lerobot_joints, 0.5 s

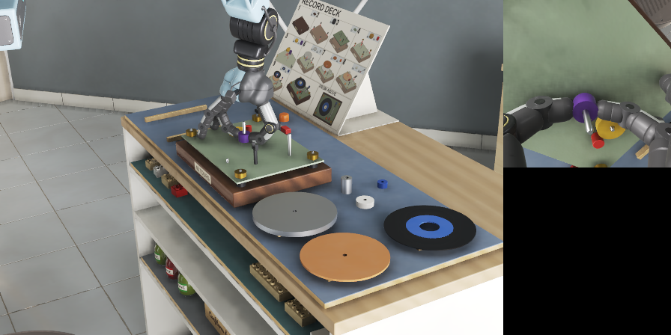R joints 35 68 40 109 -65 38 -91, 624 -1 77, -11 9 -99, -75 65 14, 21, tips 0 -25 157, 30 94 176, 0 19 160, -30 94 176. Torso joints 755. Base. Camera 290 -1661 795, 19 89 -42, 97 -22 -4
{"j1.pos": 34.9, "j2.pos": 68.2, "j3.pos": 40.4, "j4.pos": 109.0, "j5.pos": -65.5, "j6.pos": 37.6, "j7.pos": -91.3, "grip.pos": 14, "thumb_x.pos": 0.0, "thumb_y.pos": -25.4, "thumb_z.pos": 157.1, "index_x.pos": 30.3, "index_y.pos": 93.9, "index_z.pos": 176.0, "middle_x.pos": 0.0, "middle_y.pos": 19.0, "middle_z.pos": 159.6, "ring_x.pos": -30.3, "ring_y.pos": 94.4, "ring_z.pos": 176.1, "t1.pos": 755.1, "forward.pos": 0.0, "left.pos": 0.0, "turn_left.pos": 0.0}

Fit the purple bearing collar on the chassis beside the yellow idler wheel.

{"j1.pos": 34.8, "j2.pos": 68.4, "j3.pos": 40.2, "j4.pos": 108.8, "j5.pos": -65.5, "j6.pos": 37.4, "j7.pos": -91.3, "grip.pos": 4, "thumb_x.pos": 0.0, "thumb_y.pos": -20.2, "thumb_z.pos": 154.5, "index_x.pos": 30.3, "index_y.pos": 94.0, "index_z.pos": 175.9, "middle_x.pos": 0.0, "middle_y.pos": 10.4, "middle_z.pos": 155.9, "ring_x.pos": -30.3, "ring_y.pos": 94.6, "ring_z.pos": 175.8, "t1.pos": 754.9, "forward.pos": 0.0, "left.pos": 0.0, "turn_left.pos": 0.0}
